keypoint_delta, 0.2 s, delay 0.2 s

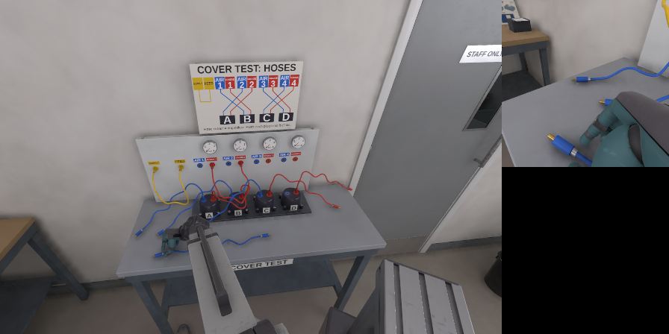R -361 825 562, -41 84 -36, -61 4 79, 10, tips 15 27 122, 15 67 123, 6 36 87, -8 31 78, -19 32 73. Base. Head -64 35. Camera 1696, 0 58 82, 100 0 0

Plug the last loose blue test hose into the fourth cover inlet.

R499497500501501504506501496t500501500i500500500m500500500r499499500l501501499
